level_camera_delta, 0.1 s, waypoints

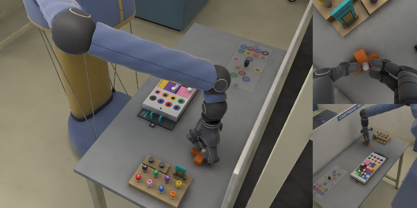R 185 1026 698, -1 100 4, -37 -4 93, 22, tips 0 -23 159, 15 21 160, -15 21 160. Base. Camera 1916, 1 74 68, 100 -1 0

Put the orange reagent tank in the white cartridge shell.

R500507501500500500500t500500500i500500500m500500500 B500501500
